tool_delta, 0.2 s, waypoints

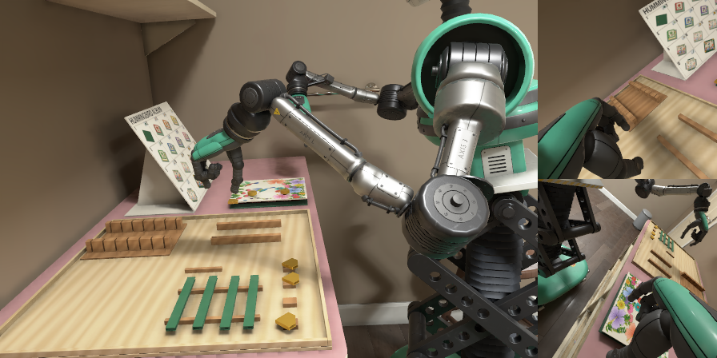R 95 247 1359, 1 100 1, -4 1 -100, 53, tips 15 0 124, 15 93 125, 6 43 74, -10 40 66, -21 39 59. L -109 230 840, -3 97 26, 93 12 -35, 27, tips 15 -18 125, 15 -76 125, 7 -44 75, -10 -41 66, -22 -39 60. Base. Camera 385, -2 26 97, 100 7 0

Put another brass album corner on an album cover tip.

R499500500500500501499i500500500m500500501r500500500l500500500 L465525499500498483499t500500500i500500500m500500500r500500500l500500499 B500500500
